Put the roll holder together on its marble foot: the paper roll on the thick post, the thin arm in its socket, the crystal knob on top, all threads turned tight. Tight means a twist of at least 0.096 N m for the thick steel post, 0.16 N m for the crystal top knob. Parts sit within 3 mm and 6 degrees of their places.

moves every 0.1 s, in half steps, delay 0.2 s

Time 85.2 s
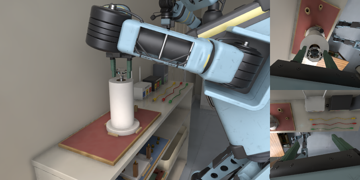C517 R546521547500600501527500596110e606502578 L485548452500600499599500486057e485497375

L500500500500380500500
L500500500500382500500e509476498
L500500500502384499500
L500498500502384499500e510476500
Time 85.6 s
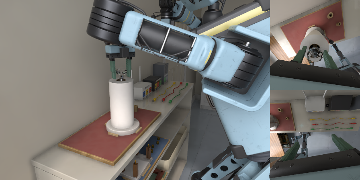C517 R546521547500600501527500596110e606502578 L485548452500600499574501568057e486492375

L499500498500382500500
L500500500500382500500e513472500
L502500499500382500500
L500498500500392500500
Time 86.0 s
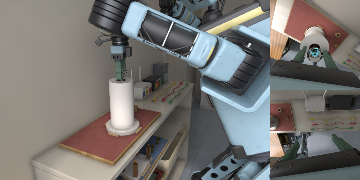C517 R546521546500600501527500596110e606502578 L485548452500600500495500600057e489487375

L500500500500430500500
hold
L500500500
hold
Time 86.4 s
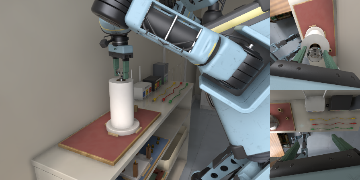C517 R546521547500600501527500596110e606502578 L485548452500600500436500577057e490484376

L500498500500508500460
L500500500500548500460e498504497
L500500500500594500460
L500502500500614500460
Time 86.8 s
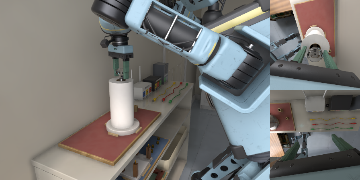C517 R546521547500600501527500596110e606502578 L485548452500600500442500581049e490484376

L500502500500618500490e487528500
L500502500500618500490
L500502500500618500490e491522502
L500502500500618500500
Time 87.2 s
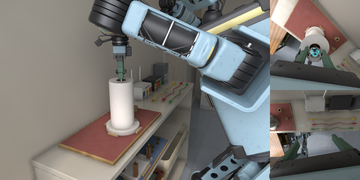C517 R546521546500600501527500596110e606502578 L485548452500600500521500598045e487490375

L501502502500618500500
L501502502500618500500e491524502
L501502502500618500500
L502502499500618500500e494518499
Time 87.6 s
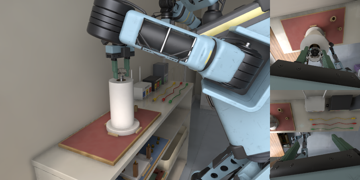C517 R546521547500600501527500596110e606502578 L485548452500600499589500545045e485495375

L502502499500618500500
L502502499500620500500e495518496
L502502499500618500500
L502502499500618500500e496516501
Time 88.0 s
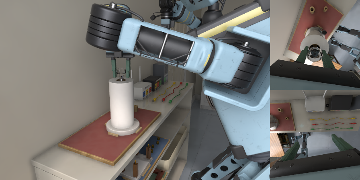C517 R546521547500600500527500596110e606502578 L485548452500600499592500460045e484499376

L502502499500618500500
L502502499500616500500
L502502499500618500500e496520501
L502502499500618500500
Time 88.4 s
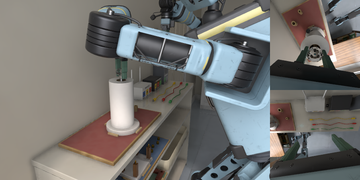C517 R546521547500600501527500596110e606502578 L485548452500600500527500404045e483504376

L502502499500618500500e497514500
L502502499500616500500
L499502498500618500500e497514500
L499502498500620500500
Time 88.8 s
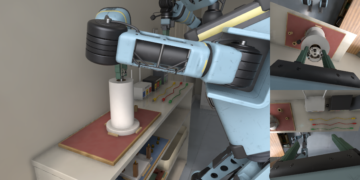C517 R546521547500600500527500596110e606502578 L485548452500600500443500418045e482507376

L500502500500610500500
L500502500500568500500e499508498
L500502500500524500500
hold
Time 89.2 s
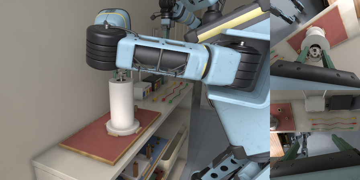C517 R546521547500600501527500596110e606502578 L485548452500600500401500485045e482510377

hold
L502502499500450500512
L502502499500402500500e502488496
L500502500500382500500
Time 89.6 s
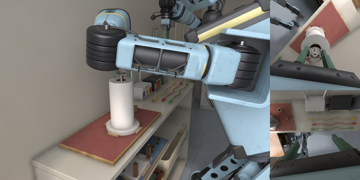C517 R546521547500600501527500596110e606502578 L485548452500600500401500486045e482509377

L500498500500380500500e503482498
L500500500500382500500
L500500500500384500500e503482498
L501500502500382500500
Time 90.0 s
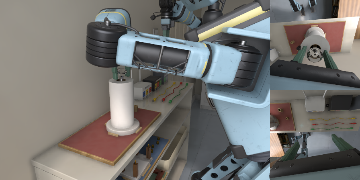C517 R546521547500600500527500596110e606502578 L485548452500600499447499415057e482506376

L500498500500382500500
L498498501500382500500e506482498
L498502501500382500500
L500500500500384500500
